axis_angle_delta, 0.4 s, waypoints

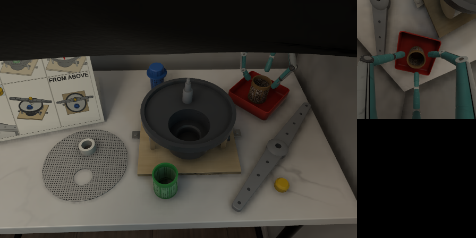R 631 -507 87, 0 0 -100, 86 51 0, 65, tips 0 -39 199, 33 20 199, -33 19 199. Base. Camera 65 -258 560, 66 -3 -75, -2 -100 1

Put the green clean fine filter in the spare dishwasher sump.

position: -10.3 9.6 6.1; rotation: 0.02 -0.01 -1.00 18.0; gripper: 6.7; thumb: 0.0 0.0 0.1; index: 0.1 0.0 0.0; middle: -0.1 0.0 0.0
base: 0.0 0.0 0.0
